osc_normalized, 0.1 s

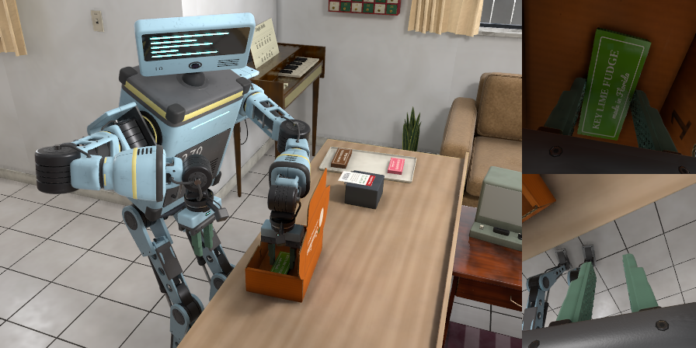R 426 -343 172, 0 0 -100, 6 -100 0, 29. L 510 -123 26, 0 0 -100, -95 -32 0, 47. Base. Camera 1191 -1085 935, -54 70 -47, 79 61 -2

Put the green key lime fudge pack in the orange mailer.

[0.000, 0.000, 0.000, 0.000, 0.000, 0.000, 0.47, 0.000, -0.001, -0.006, 0.000, 0.000, 0.000, -0.20, 0.000, 0.000, 0.000]
